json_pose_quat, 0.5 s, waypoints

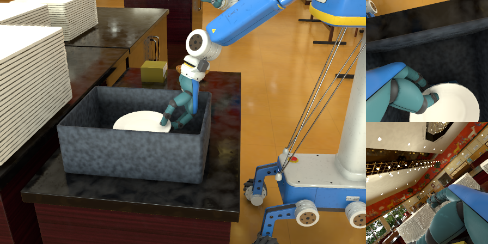R 522 -227 295, 9 99 5, 96 -10 26, 96, tips 15 -12 123, 21 106 124, 4 106 125. L 628 494 85, 78 41 -47, 41 22 88, 1, tips 26 -46 121, 21 -64 125, 3 -60 123. Camera 527 1352 518, 5 -89 -45, -100 -6 0
{"right": {"position": [0.522, -0.227, 0.295], "rotation": [0.412, -0.443, -0.530, -0.594], "gripper": 0.096, "thumb": [0.015, -0.012, 0.123], "index": [0.021, 0.106, 0.124], "middle": [0.004, 0.106, 0.125]}, "left": {"position": [0.628, 0.494, 0.085], "rotation": [0.268, 0.443, 0.733, 0.441], "gripper": 0.001, "thumb": [0.026, -0.046, 0.121], "index": [0.021, -0.064, 0.125], "middle": [0.003, -0.060, 0.123]}}

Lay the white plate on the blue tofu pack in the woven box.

{"left": {"position": [0.627, 0.494, 0.086], "rotation": [0.215, 0.468, 0.779, 0.358], "gripper": 0.032, "thumb": [0.016, -0.024, 0.124], "index": [0.022, -0.069, 0.125], "middle": [0.004, -0.071, 0.125]}}
